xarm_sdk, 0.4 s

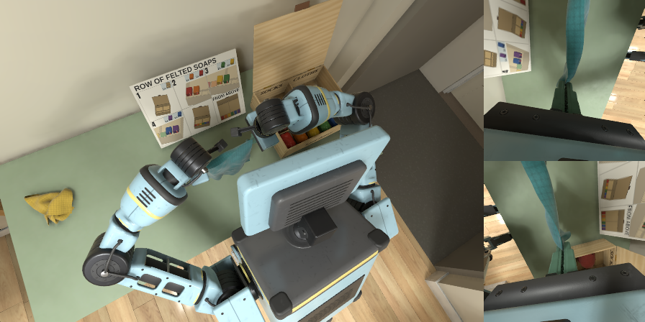R 442 -40 1121, 13 0 -99, 99 0 13, 2. L 439 171 1122, 15 -5 -99, -98 13 -16, 2. Base. Camera 225 214 1868, 22 -23 -95, -48 -87 10
right.set_servo_cartesian([442.5, -39.6, 1121.3, 172.3, 0.0, 90.0])
right.set_gripper_position(15)
left.set_servo_cartesian([439.4, 171.3, 1121.8, -170.8, -1.7, -97.7])
left.set_gripper_position(18)
base.move(0.0, 0.0, 0.0)

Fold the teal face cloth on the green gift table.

right.set_servo_cartesian([442.3, -39.4, 1121.3, 172.3, 0.0, 90.1])
right.set_gripper_position(29)
left.set_servo_cartesian([439.3, 171.3, 1121.9, -170.8, -1.7, -97.7])
left.set_gripper_position(27)
base.move(0.0, 0.2, 0.0)
